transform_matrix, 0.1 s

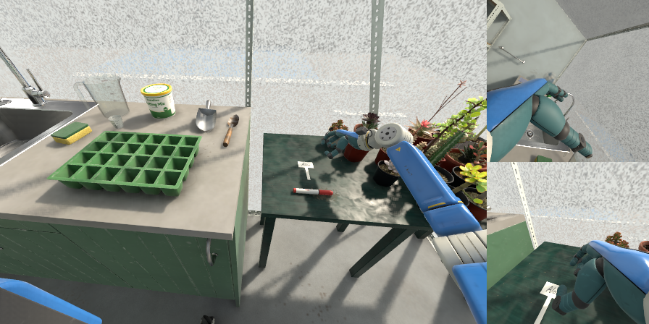R 732 -233 850, 0 67 -75, 100 1 1, 30, tips 16 16 107, 16 78 107, 6 44 74. L 410 509 1312, 99 14 -7, 12 -97 -20, 96, tips 15 12 123, 21 -106 124, 4 -106 125. Base. Head 6 41. Camera 137 10 1288, 74 8 -66, 11 -99 0
right matrix: -0.013 1.000 -0.004 0.732 0.746 0.013 0.666 -0.233 0.666 0.006 -0.746 0.850; gripper: 0.030; thumb: 0.016 0.016 0.107; index: 0.016 0.078 0.107; middle: 0.006 0.044 0.074
left matrix: 0.095 0.120 0.988 0.410 -0.186 -0.973 0.136 0.509 0.978 -0.197 -0.070 1.312; gripper: 0.096; thumb: 0.015 0.012 0.123; index: 0.021 -0.106 0.124; middle: 0.004 -0.106 0.125
base: 0.000 0.000 0.000
head: 0.107 0.722

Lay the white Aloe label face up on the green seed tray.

right matrix: -0.011 1.000 -0.007 0.737 0.780 0.013 0.625 -0.239 0.625 0.001 -0.780 0.828
left matrix: 0.093 0.120 0.988 0.410 -0.187 -0.973 0.136 0.509 0.978 -0.197 -0.068 1.312
